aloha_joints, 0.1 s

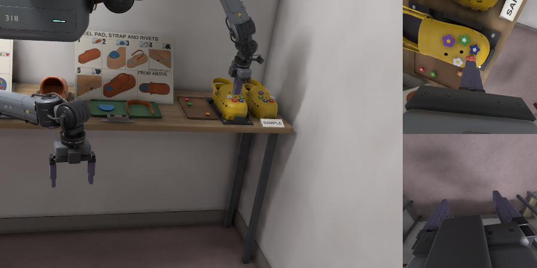R joints 10 -9 -42 88 0 -102 43, 386 70 -15, 0 0 -100, 0 -100 0, 94. L joints -4 123 -79 95 -20 23 -4, 29 765 132, -23 10 -97, 97 0 -23, 0. Torso joints 430. Base. Camera 1502 -79 657, -82 40 -40, 38 92 14
[-0.065, 2.153, -1.386, 1.651, -0.354, 0.400, -0.066, 0.00, 0.173, -0.157, -0.726, 1.544, -0.004, -1.777, 0.744, 1.00, 0.430, 0.000, 0.000, 0.000]

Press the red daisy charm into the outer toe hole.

[-0.019, 2.198, -1.402, 1.650, -0.389, 0.468, 0.047, 0.43, 0.173, -0.157, -0.726, 1.543, -0.004, -1.775, 0.744, 1.00, 0.430, 0.000, 0.000, 0.000]
